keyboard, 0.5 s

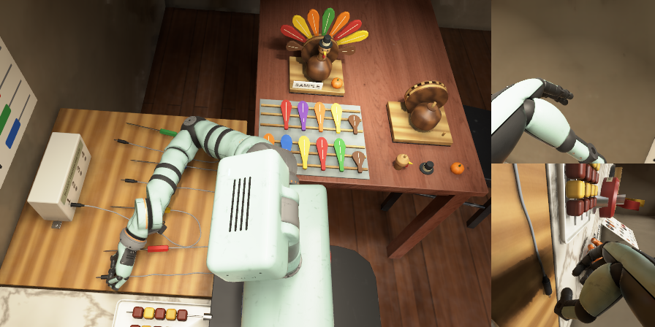R -291 1030 300, -68 73 -5, 7 0 -100, 12, tips 15 22 90, 14 57 91, 6 36 62. L -307 626 69, -63 33 70, 77 30 56, 81, tips 13 10 103, 18 -89 104, 3 -89 105. Base. Camera 1069, 4 85 53, 100 -5 0

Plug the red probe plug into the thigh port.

R> a14 f36 i1 l12 x1
